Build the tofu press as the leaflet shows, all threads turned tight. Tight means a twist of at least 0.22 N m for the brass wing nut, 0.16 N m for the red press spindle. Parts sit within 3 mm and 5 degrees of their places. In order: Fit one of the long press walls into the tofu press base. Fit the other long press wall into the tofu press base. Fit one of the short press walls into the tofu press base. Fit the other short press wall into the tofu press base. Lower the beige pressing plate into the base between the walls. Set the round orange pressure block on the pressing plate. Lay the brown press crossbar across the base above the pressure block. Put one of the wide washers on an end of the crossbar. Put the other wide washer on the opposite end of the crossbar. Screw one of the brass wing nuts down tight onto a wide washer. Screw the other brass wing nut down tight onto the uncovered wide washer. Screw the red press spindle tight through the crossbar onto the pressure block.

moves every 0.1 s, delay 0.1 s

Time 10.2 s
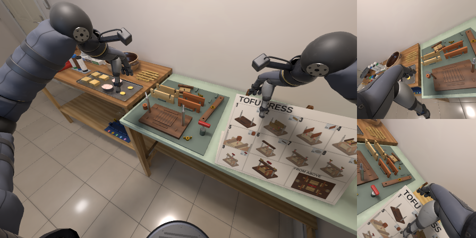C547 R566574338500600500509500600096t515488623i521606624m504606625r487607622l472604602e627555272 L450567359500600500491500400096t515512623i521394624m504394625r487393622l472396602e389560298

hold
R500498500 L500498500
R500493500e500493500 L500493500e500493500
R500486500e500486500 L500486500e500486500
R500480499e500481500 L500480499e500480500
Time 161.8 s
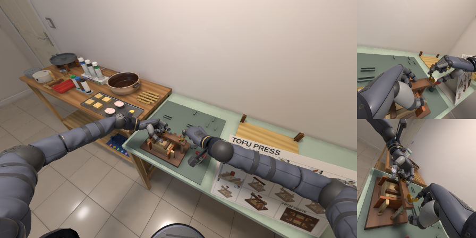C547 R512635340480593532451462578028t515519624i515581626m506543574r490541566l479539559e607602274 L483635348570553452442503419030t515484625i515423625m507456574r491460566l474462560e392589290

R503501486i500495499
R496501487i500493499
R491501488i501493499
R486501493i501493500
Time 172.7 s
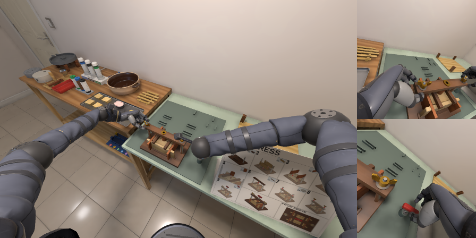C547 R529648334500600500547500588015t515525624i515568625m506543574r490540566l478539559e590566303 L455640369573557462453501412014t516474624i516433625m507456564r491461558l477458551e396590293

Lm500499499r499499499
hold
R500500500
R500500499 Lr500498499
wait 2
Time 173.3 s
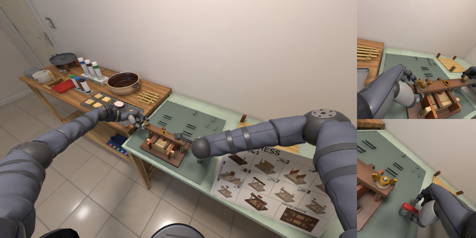C547 R529647333499600500547500588015t515525624i515568625m506543574r490540566l478539559e590566303 L455640369573557462453501412015t516474624i516433625m507455563r490459557l478458551e396590293

R500500501
R500501501
R500507500
R500514500500499500500t500503500i500496500
R500515500t500504500i500495500
R500513500i500495500
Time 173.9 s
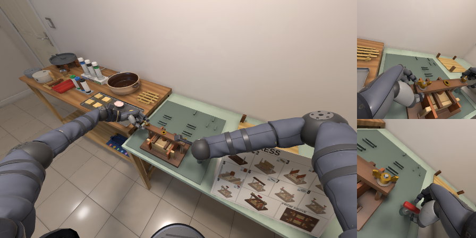C547 R529650333500600500547500588015t515526624i515568625m506543574r490540566l478539559e590568303 L455640369573557462453501412015t516474624i516433625m507455563r490458556l478458551e396590293

R500508500t499503500i500495500
Rt500503500i501495500
Ri501495500
Rt500503501i501495500
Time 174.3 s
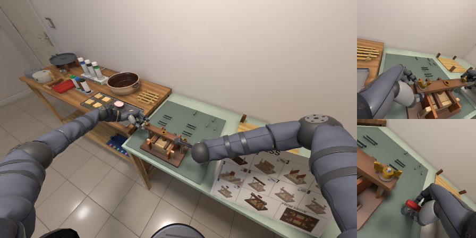C547 R529654333499600500547500588007t515530624i515561626m506543574r490540566l478539559e589570303 L455640369573557462453501412015t516474624i516433625m507455563r490458556l478458551e396590293

Rt500501501i500499500
Rt500504499i500495498m500500499r500500499
Rt501509497i501490496m500500497r500500497l501500498
Rt501513495i502486495
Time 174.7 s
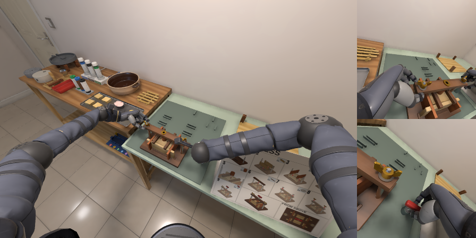C547 R529653333499600500547500588005t515531625i516559626m506543574r490540566l478539559e589570303 L455640369573557462453501412015t516474624i516433625m507455563r490458556l478458551e396590293

R500498501m500500497r500500497l501501497
R500486501t501514496i502486496m500500497r500500497e500488502
R499471501m500500497l501500498
R499459501m500500497r500500497l500500498
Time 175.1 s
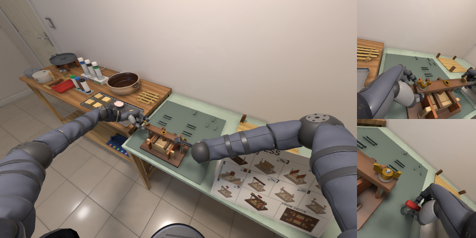C547 R529651333500600500547500588004t515532624i516558625m506544571r490541563l479540556e589568303 L455640369573557462453501412015t516474624i516433625m507455563r490458556l478458551e396590293

R500452500i502487495m500500497r500500497l500500498e509472499
R500448501e506469499
R499449502m500500497r500501497l500501498e505468498
R493451504 Lt500471490r500499499
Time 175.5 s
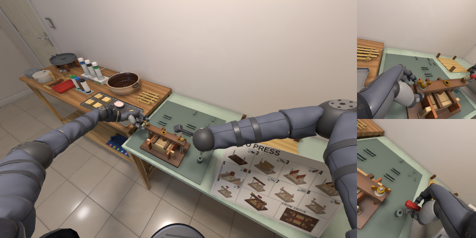C547 R528631333499600501547500588004t515532624i516557626m507544567r490540559l479540554e593556303 L455640369573557462453501412015t516474624i516433625m507455563r490458556l478458551e396590293

R487455507499498500500m500500497l500501498
R481468510499488499500r499501498
R477481512500478499500
R473492515500473500500m500501498r499501499l500501499e495493501
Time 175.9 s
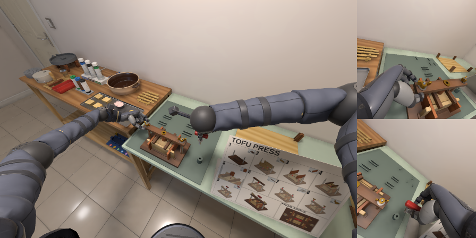C547 R524613335500600500540500592004t515532624i516557625m507544564r490541557l479541552e592546303 L455640369573557462453501412015t516474624i516433625m507455563r490457556l478458551e396590294

R469498517500472501500e494495502
R466502518500472501500
R464503518500472500500
R464504519500472500500
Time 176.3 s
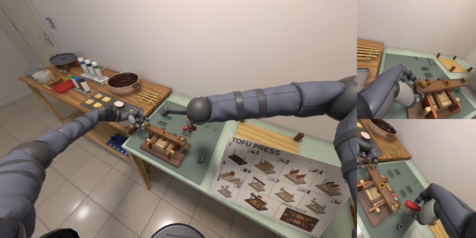C547 R511611341500600500501500600004t515532624i516558625m507545562r490542556l478542551e589544304 L455640369573557462453501412015t516474624i516433625m507455563r490457556l478458551e396590293

R464504519500472501500
R464504518500473501500e483503506
R464504518501473501500
R467505517500472501500
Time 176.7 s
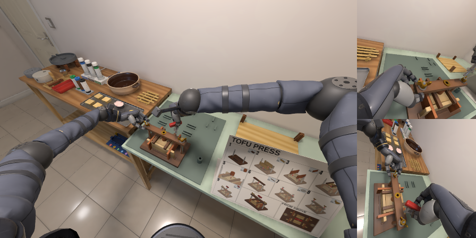C547 R495612349501600499461501592004t515532624i516558625m507545562r490542556l478542551e581546307 L455640369573557462453501412015t516474624i516433625m507455563r490457556l478458551e396590293

R471508515500474501500
R479513512500483501500
R486517508500492501500
R493513504
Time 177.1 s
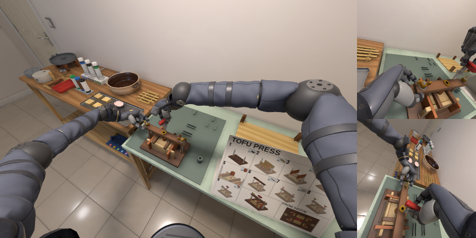C547 R483615354500600500431500573004t515532624i516558625m507545562r490542556l478542551e573550309 L455640369573557462453501412015t516474624i516433625m507455563r490457556l478458551e396590293

Lt499471490
hold
R500501501500500500500
R500501501
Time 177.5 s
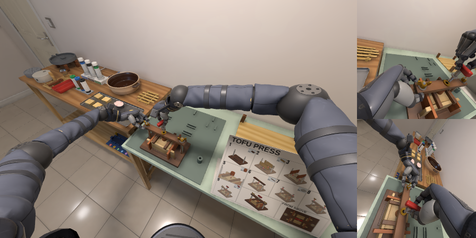C547 R481618355500600500430500571004t515532624i516558625m507545562r490542556l478542551e572552309 L455640369573557462453501412015t516474624i516433625m507455563r490457556l478458551e396590293

hold
hold
hold
R501501501501502501500
R501501501502504503500e505499499
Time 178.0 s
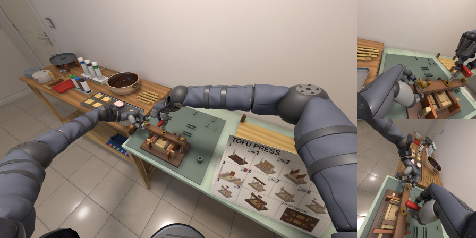C547 R481618355500600500430500571004t515532624i516558625m507545562r490542556l478542551e571552309 L455640369573557462453501412015t516474624i516433625m507455563r490457556l478458551e396590293

R501502501
R500503501
R499505501
R499505501
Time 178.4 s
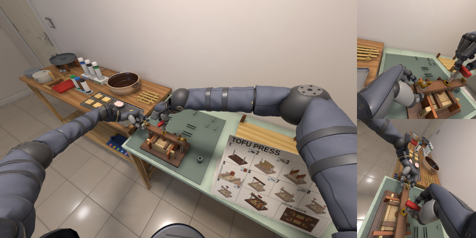C547 R481619355497600502432497574004t515532624i516558625m507545562r490542556l478542551e573553309 L455640369573557462453501412015t516474624i516433625m507455563r490457556l478458551e396590293

R500505501
R500506501
R500506501
R500505501
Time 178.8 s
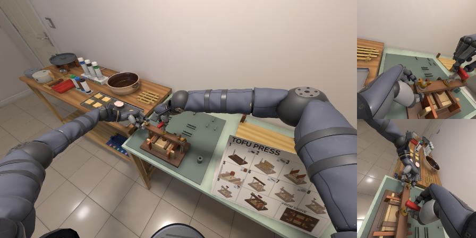C547 R481621355497600502432497574004t515532624i516558625m507545562r490542556l478542551e572554309 L455640369573557462453501412015t516474624i516433625m507455563r490457556l478458551e396590293

R500503501
hold
Rt502514495r500501500
hold
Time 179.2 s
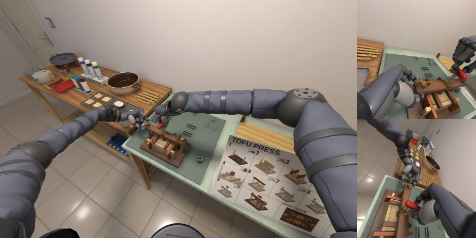C547 R481622355497600502432497574004t515532624i516558625m507545562r490542556l478542551e572555309 L455640369573557462453501412015t516474624i516433625m507455563r490457556l478458551e396590293

hold
Rt501507498i501493498
R500502501t500500501i500499500r500499500
R500509500499500498500t500498500i500501500
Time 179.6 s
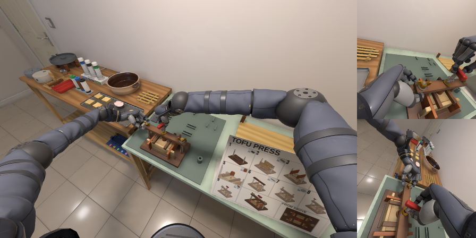C547 R481622355497600502432497574005t515532624i516558626m507545562r490543556l478542551e572555309 L455640369573557462453501412015t516474624i516433625m507455563r490457556l478458551e396590293

R500516499498500497500t500497500i500502499
R500513500t500496500i500503500
Rt500492500i499510499m500500502r500499502l500499501
Rt500485500i499518500m500499507r500497503l501497503
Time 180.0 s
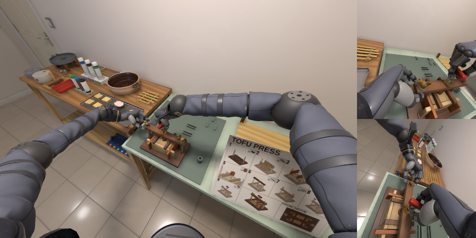C547 R481627355500600500432500574010t515528624i516561626m507545562r490542556l478542551e571557309 L455640369573557462453501412015t516474624i516433625m507455563r490457556l478458551e396590293

R501498501501500500500t500484500i499519500m500499505r500499506l500499504
R505491502504500504500t500489500i500513500m500498508l500499503
R511486502508501508500m500500506r500500504l500501504e525496495
R517491500511501510500r500500502l501499504
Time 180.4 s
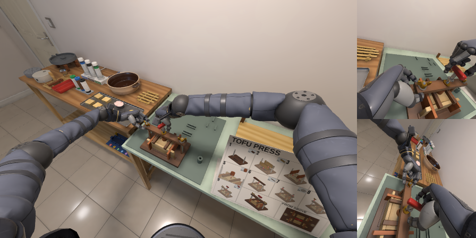C547 R483624355496600504433494574034t515513624i515581625m507543570r490540562l478540555e573557309 L455640369573557462453501412015t516474624i516433625m507455563r490457556l478458551e396590293

R520500497511500510500r500500502l501499504
R520506492510500510500m500500501r500500502
R519507486510500509500r500500502
R513507481509501507500i500498500r500500502
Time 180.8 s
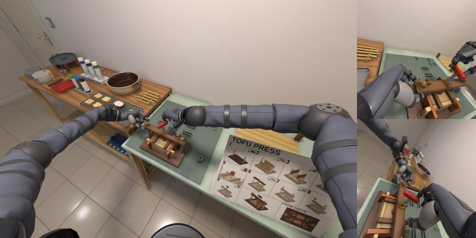C547 R490623353481596520436473571037t515512624i515584625m507544574r490540565l479539559e588562304 L455639369573557462453501412015t516474624i516433625m507455563r490457556l478458551e395589293

R507506478506501506500
R498504478503500503500i500496500
R490503482i501495500
R482501489500500500500e487504505
